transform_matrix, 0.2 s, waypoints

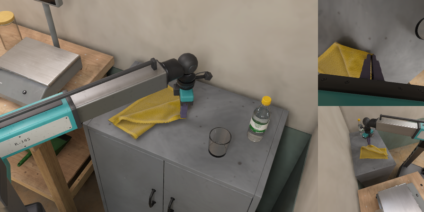R 184 -804 56, 0 0 -100, -96 27 0, 4. Camera -663 -414 1106, 64 -22 -73, -32 -95 0
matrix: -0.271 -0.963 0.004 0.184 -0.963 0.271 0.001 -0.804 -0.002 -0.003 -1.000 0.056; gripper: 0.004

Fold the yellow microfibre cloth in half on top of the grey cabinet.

matrix: -0.152 -0.988 0.004 0.200 -0.988 0.152 0.002 -0.799 -0.002 -0.003 -1.000 0.096
